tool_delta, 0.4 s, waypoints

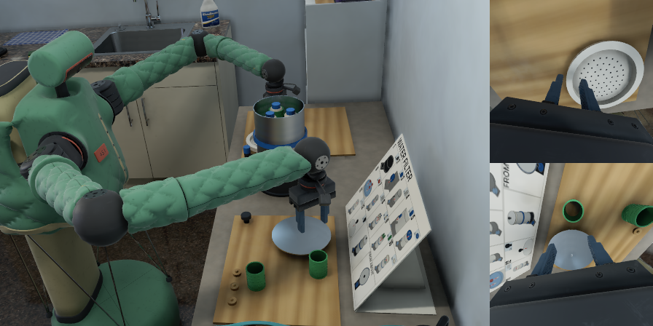R 107 842 1023, 0 100 1, -89 0 -46, 60. L 48 913 1747, 0 100 0, -49 1 -87, 32. Base. Camera 984, -4 53 85, 100 8 0

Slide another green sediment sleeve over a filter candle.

R549517533500501497500 L500500500 B500500500
